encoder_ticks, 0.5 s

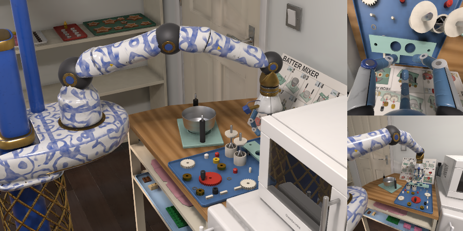R joints 36 63 16 52 -16 68 -88, 605 -301 903, -1 0 -100, 39 92 -1, 38, tips 0 -27 146, 23 14 146, -24 14 147. Torso joints 564. Base. Camera -266 -1564 1753, 35 82 -45, 91 -41 -4
2454,2760,2234,2640,1862,2818,1043,38,0,-27,146,23,14,146,-24,14,147,564,0,0,2048

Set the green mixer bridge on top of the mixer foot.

2451,2798,2229,2608,1858,2803,1038,39,0,-27,146,23,14,146,-24,14,147,564,0,0,2048
